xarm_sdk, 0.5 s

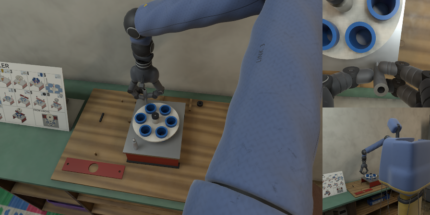R 779 -95 153, -2 4 -100, 11 99 4, 3, tips 0 -14 158, 15 12 160, -15 11 160. Camera 141 -215 907, 61 6 -79, 4 -100 -4
arm.set_servo_cartesian([779.2, -95.1, 153.2, 177.8, -1.1, 174.0])
arm.set_gripper_position(18)
arm.move_thumb(0.0, -14.5, 158.3)
arm.move_index(15.2, 11.9, 160.1)
arm.move_middle(-15.2, 10.5, 159.8)

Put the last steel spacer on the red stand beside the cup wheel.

arm.set_servo_cartesian([779.3, -95.8, 119.2, 177.7, -1.0, 173.9])
arm.set_gripper_position(0)
arm.move_thumb(0.0, -10.5, 155.5)
arm.move_index(15.2, 8.3, 158.6)
arm.move_middle(-15.2, 7.3, 158.3)
